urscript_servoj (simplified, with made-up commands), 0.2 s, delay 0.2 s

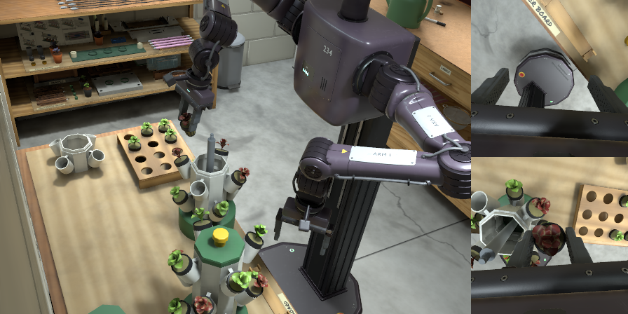R joints 124 22 -116 107 -72 17 -21, 478 -85 342, 16 -7 -98, 21 -97 10, 43. L joints 96 79 -113 130 -76 -10 3, 324 305 188, 0 0 -100, 69 -72 0, 110. Torso joints 844. Base. Camera 926 983 1138, -39 -68 -62, -89 44 8
right: servoj([2.1687, 0.3857, -2.0227, 1.8723, -1.2538, 0.2883, -0.3615])
right: rq_move(155)
left: servoj([1.6745, 1.3870, -1.9756, 2.2692, -1.3207, -0.1808, 0.0510])
left: rq_move(1)
set_torso([0.844])
set_base([0.000, 0.000, 0.0000])

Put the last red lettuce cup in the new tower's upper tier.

right: servoj([2.1072, 0.1164, -2.0354, 1.5605, -1.1973, 0.4578, -0.6503])
right: rq_move(166)
left: servoj([1.6732, 1.3866, -1.9766, 2.2702, -1.3188, -0.1828, 0.0518])
set_base([0.000, 0.000, -0.0001])
